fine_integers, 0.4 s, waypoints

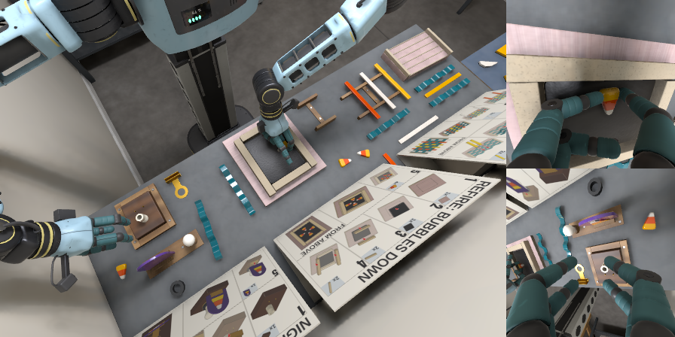R 419 -449 172, 10 37 -92, -26 -89 -38, 35, tips 19 -25 131, 19 26 132, -19 25 131, -19 -25 131. L 383 22 23, 28 1 -96, 96 5 28, 20, tips 19 44 131, 19 8 119, -19 21 85, -19 92 115. Base. Camera 616 -210 739, -27 16 -95, 55 84 -1
41947,-44943,17215,-27235,3843,-747,3507,1864,-2529,13074,1857,2599,13154,-1857,2539,13097,-1857,-2524,13074,38295,2193,2328,20226,21218,2931,2016,1910,4404,13149,1857,769,11915,-1857,2123,8504,-1857,9247,11478,0,0,0

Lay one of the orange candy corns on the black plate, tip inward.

41959,-44952,17209,-27233,3844,-743,3556,1865,-2538,13075,1857,2607,13148,-1857,2547,13091,-1857,-2492,13070,38285,2203,2321,20224,21221,2930,2503,1910,5161,13040,1857,969,11715,-1857,2134,8539,-1857,9180,11496,0,9,3
